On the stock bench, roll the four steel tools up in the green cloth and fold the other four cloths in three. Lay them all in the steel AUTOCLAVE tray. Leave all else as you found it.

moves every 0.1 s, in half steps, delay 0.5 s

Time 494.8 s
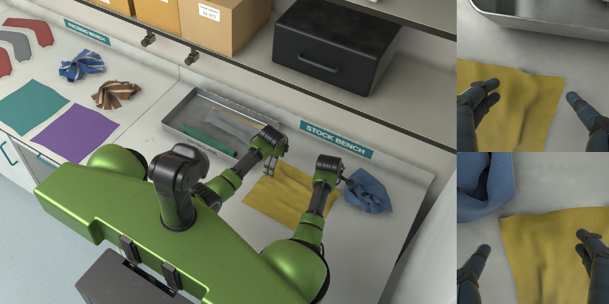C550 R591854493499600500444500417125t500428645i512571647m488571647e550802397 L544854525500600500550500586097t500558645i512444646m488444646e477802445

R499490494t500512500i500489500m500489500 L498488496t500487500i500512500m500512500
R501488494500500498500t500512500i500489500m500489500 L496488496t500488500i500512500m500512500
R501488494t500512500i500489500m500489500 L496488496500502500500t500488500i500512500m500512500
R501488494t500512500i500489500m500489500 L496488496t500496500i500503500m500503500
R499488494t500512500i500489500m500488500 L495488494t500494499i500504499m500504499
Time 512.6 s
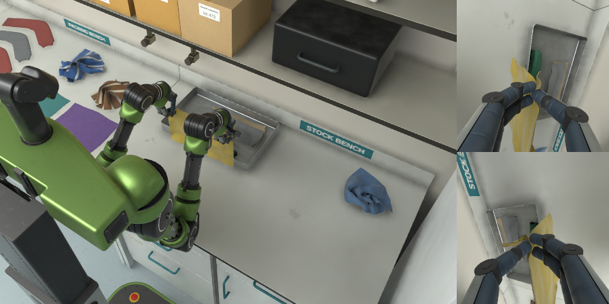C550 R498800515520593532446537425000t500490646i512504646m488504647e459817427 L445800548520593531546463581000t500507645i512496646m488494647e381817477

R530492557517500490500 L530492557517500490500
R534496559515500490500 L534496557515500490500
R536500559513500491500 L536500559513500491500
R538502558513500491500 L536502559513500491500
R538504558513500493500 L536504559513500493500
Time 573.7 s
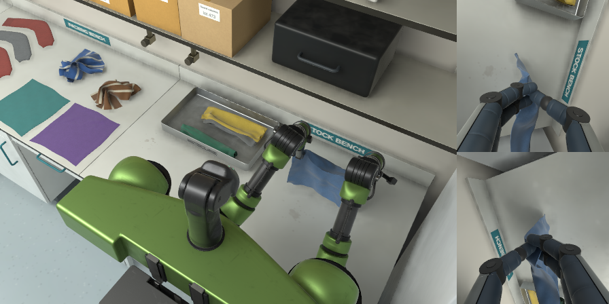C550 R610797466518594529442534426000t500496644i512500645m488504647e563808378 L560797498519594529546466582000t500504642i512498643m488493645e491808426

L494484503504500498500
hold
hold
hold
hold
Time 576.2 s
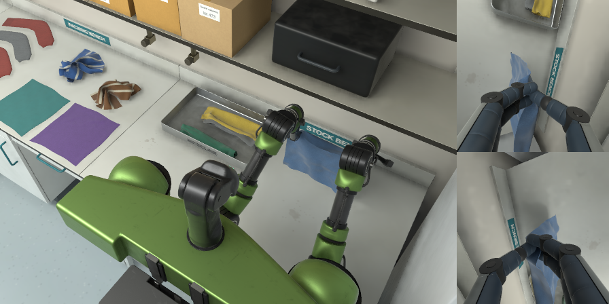C550 R609789478523590537447543427000t500496644i512500645m488504647e563804384 L556789511523590537543456579000t500504642i512498643m488493645e490805432

L500502498500500500500
hold
hold
hold
hold
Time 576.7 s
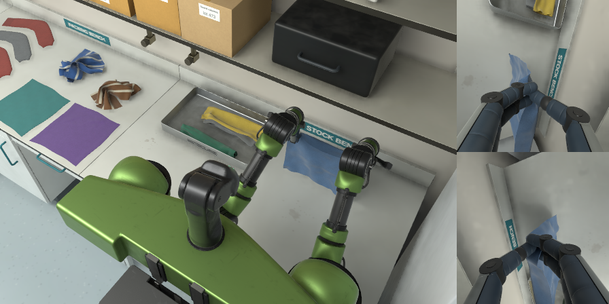C550 R610795479523590536447543427000t500496644i512500645m488504647e563805383 L557795513523590536543458579000t500504642i512498643m488493645e489806431

hold
L498498498
hold
hold
hold
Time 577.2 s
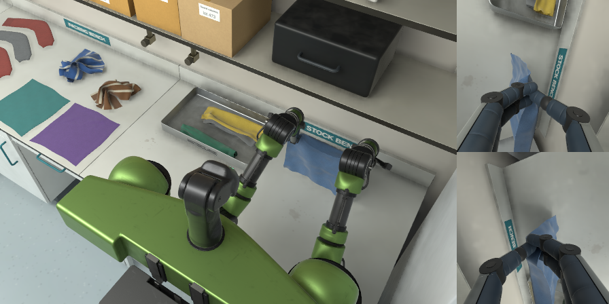C550 R610795479523590536447543427000t500496644i512500645m488504647e563806383 L557795513523591536543458579000t500504642i512498643m488493645e489806431

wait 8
R498500498 L498500496
R497508492498500502500 L493508493498500502500
R494518484 L489518487
R490528477496500502500 L482528480
R485534469496498502500 L479536474498502502500
R480540466 L477538468496502502500
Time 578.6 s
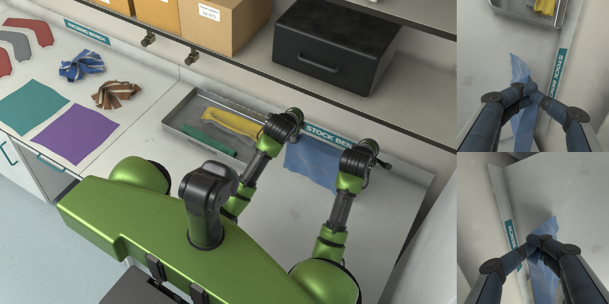C550 R610795479523590536447543427000t500496644i512500645m488504647e563806383 L557795513523591536543458579000t500504642i512498643m488493645e489806431

R478540464496500502500 L476542466
R478542462496500502500 L476540464496500502500
R476540462 L476542462
R476542462496500502500 L476540462496500502500
R476540462 L476540462
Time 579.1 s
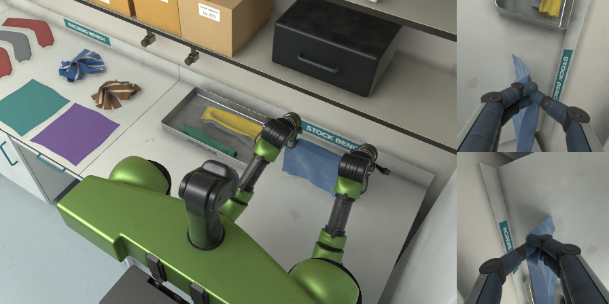C550 R608800476521591534447540426000t500496644i512500645m488504647e562808380 L555800510522591535544459580000t500504642i512498643m488493645e487808428

R476540462 L476540460496500502500
R476540460498500502500 L476540460
R474540460496500502500 L474540460
R476540460 L474540462498500502500
R476538460 L474540462
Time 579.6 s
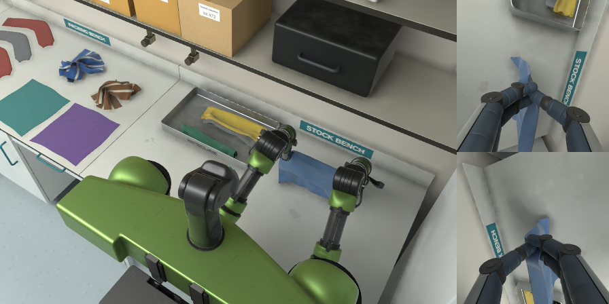C550 R604808469520592532446538425000t500496644i512500645m488504647e558813372 L550808503520592533545462581000t500504642i512498643m488493645e481813422

R476540460498500500500 L476540462496500502500
R476540460498500500500 L476540460
R476538460498500502500 L476540460
R476540460496500502500 L476540460498500500500
R474540460 L476538460498500500500
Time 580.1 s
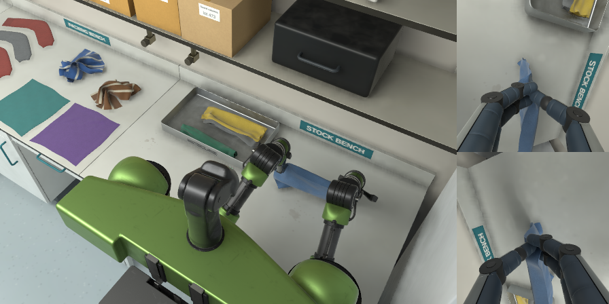C550 R599816461519593531446536424000t500496644i512500645m488504647e554817364 L545816496519593531546463581000t500504642i512498643m488493645e474818415

R474540462 L474540462
R474540462498500502500 L474540462496500502500
R476540462 L476540462
R476540462498500502500 L476540462
R478542462498500500500 L476542462498500502500
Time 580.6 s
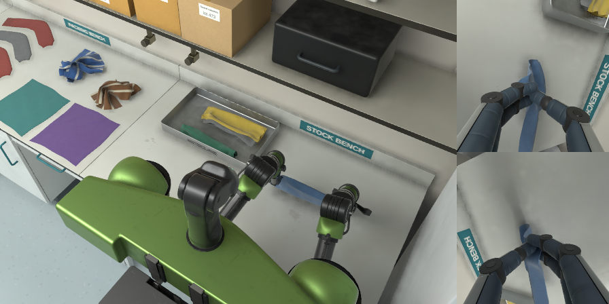C550 R595824454518594529446535424000t500496644i512500645m488504647e550820354 L541825488519594530546465582000t500504642i512498643m488493645e467821408

R478542462496500500500 L476542462
R476542462 L476542462498500500500
R476542462 L476542462498500500500
R476542462498500502500 L476542462
R476542462 L476542462498500502500
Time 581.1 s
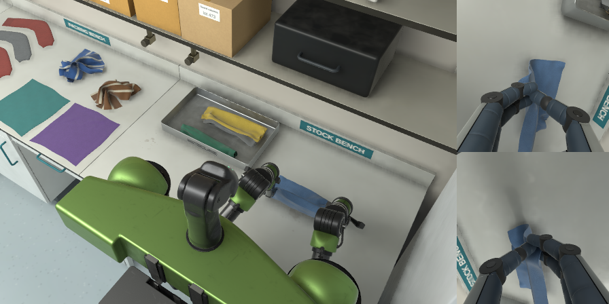C550 R590833447517594528445533423000t500496644i512500645m488504647e546823344 L536833481518594528546467582000t500504642i512498643m488493645e460823401

R476540462498500502500 L476542462498500502500
R476540462 L476540462496500502500
R476538460498500502500 L476540460
R474538460496500502500 L476538460
R474536458 L474536458496500502500
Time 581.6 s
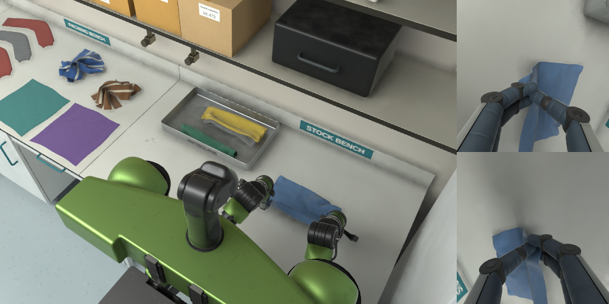C550 R586841440517595526445531423000t500496644i512500645m488504647e543823334 L532841474517595527546468583000t500504642i512498643m488493645e452823394

R474534458496500502500 L472534459
R473532456496500502500 L473532456496500502500
R474528458496500502500 L471530457496500502500
R476524460496500502500 L476524460496500502500
R478518466496500502500 L478518466496500502500
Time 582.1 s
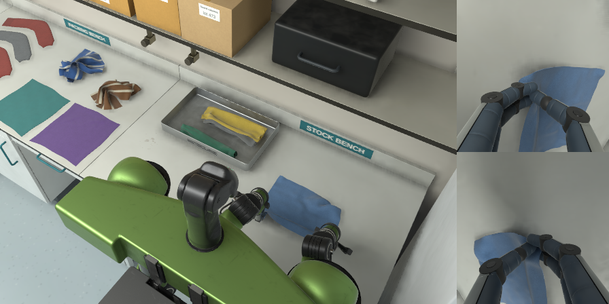C550 R581849432515596525445529422000t500496644i512500645m488504647e540823325 L527849466516595525547470583000t500504642i512498643m488493645e444823388

R486510477 L486510477
hold
R497502494
hold
hold
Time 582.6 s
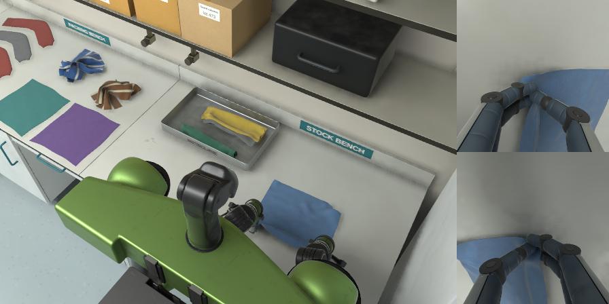C550 R576855424514596523444527422000t500496644i512500645m488504647e538822316 L522855458514596523547473584000t500504642i512498643m488493645e436822383

hold
hold
hold
hold
hold
hold
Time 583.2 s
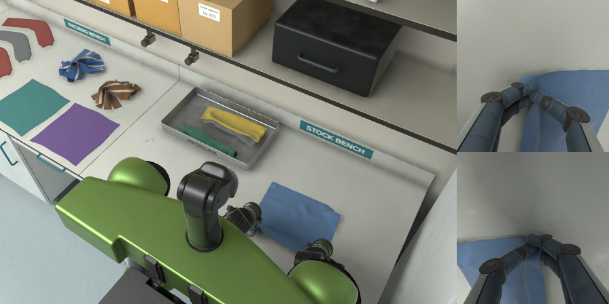C550 R575856422513597522444526421000t500496644i512500645m488504647e538822313 L521857456514597522547474584000t500504642i512498643m488493645e434821382

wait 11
R498502496498500500500 L498502496498500500500
R495504494496500502500 L495504494496500502500
R495504492 L495504492494500503500
R495504492494498503500 L495504492494500503500
R497506492 L495504492494500503500
R497506492494500503500 L495504492
R497504492496500502500 L495504494496498502500
hold
hold
L500498498500500500500
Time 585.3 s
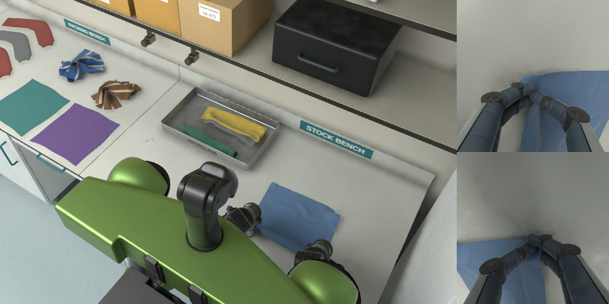C550 R574857421512597519444523420000t500496644i512500645m488504647e538822314 L520857455512597519548477585000t500504642i512498643m488493645e434822382

hold
hold
hold
Ri500488493
R498498498t500510494i500496497m500491495 L498498498t500495497i500501499m500506497
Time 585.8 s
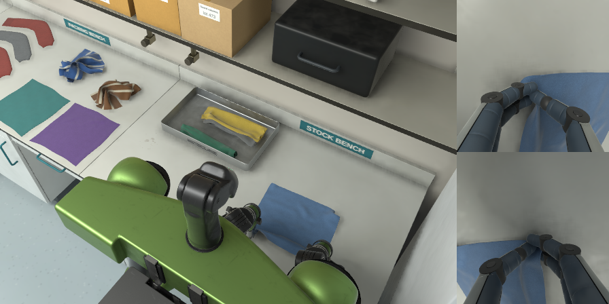C550 R574858420511598517444521420000t500496644i512500645m488504647e538822314 L519858455511598517547480586000t500504642i512498643m488493645e435822382

R498496496t500492499i500512501m500507499 L498496496t500510502i500488502m500493501
Rt500480501i500517501m500517500 Lt500520504i500480503m500484502
R498496496t500478502i500519502m500519501 L497496494t500522504i500480503m500482502
R498496496i500516502m500516501 L498496496t500514502m500488501
R498496496t500494500m500508500 L498496496t500505500
R498496496t500499500i500505500m500503500 L496496496t500501500i500498500
R498496496 L495496494
R497496494
R495494494 L497496494
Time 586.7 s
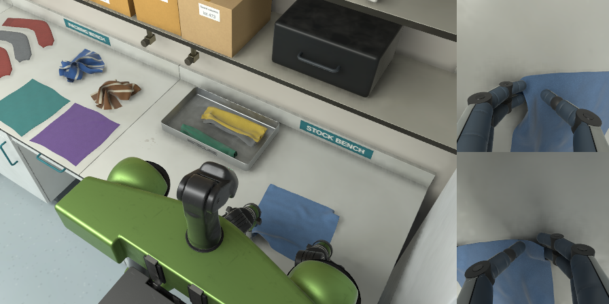C550 R574858420511598517444521420023t500478645i512517646m488519647e538822314 L519858454511598517547479586026t500523645i512480646m488479647e434822382

L498496496
hold
hold
hold
hold
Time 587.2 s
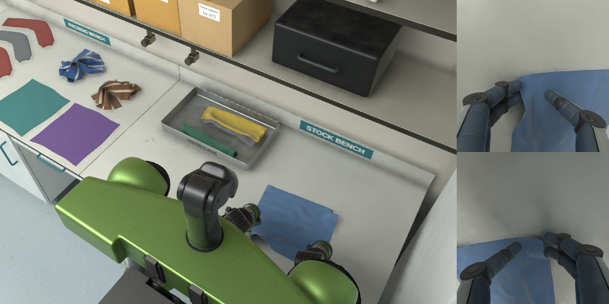C550 R573857419511598517444521420032t500475646i512524647m488524647e538822313 L519857454511598517547479586032t500525645i512477647m488476647e434821381

R500496498 L500496498
R500486498 L500484498
R500472500498500502500 L500470498498500502500
R500454502496500502500 L500454500496500504500
R503442506492500505500 L501444506494502505500
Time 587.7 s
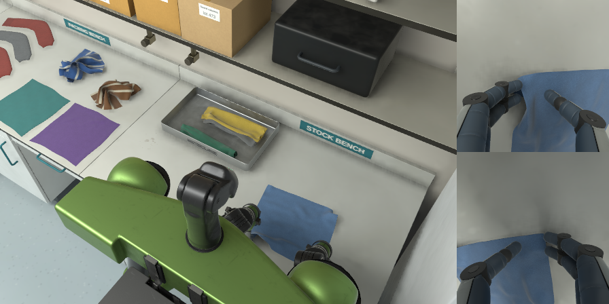C550 R573857419511598517444521420032t500475646i512524647m488524647e538822313 L519857454511598517547480586032t500525645i512476647m488476647e434821381

R508440519490500505500 L508442519492502505500
R516448535489500507500 L516446535491502507500
R521458552491500507500 L525456550489502507500
R526468560491500507500 L530466557489502507500
R529478565490500505500 L533478563491502507500
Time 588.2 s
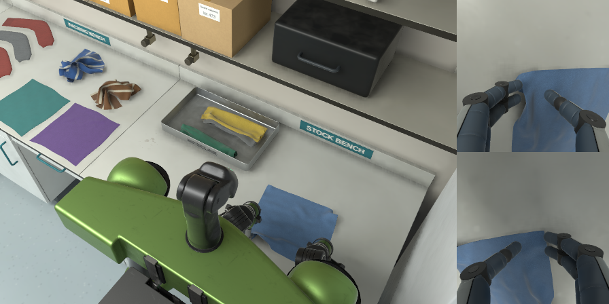C550 R573852419510598516444519420032t500475646i512524647m488524647e538822314 L519852453510598516548481586032t500525645i512476647m488476647e435822382

R529484567490500505500 L533486565491504507500
R527490568490500505500 L533490565491504507500
R527494568490500505500 L533494565490504505500
R525496568492500505500 L533496563492504505500
R523498564492500505500 L532498561492504505500
